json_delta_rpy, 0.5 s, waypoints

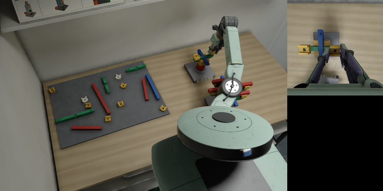R 792 -439 185, 22 0 -97, 0 -100 0, 29. Base. Camera -95 323 1250, 54 -20 -81, -33 -94 1

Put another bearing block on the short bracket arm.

{"arm": {"position": {"x": 1.0, "y": -0.1, "z": -8.1}, "rotation": {"roll": 0.3, "pitch": 1.0, "yaw": 0.0}, "grip": 0.00}}
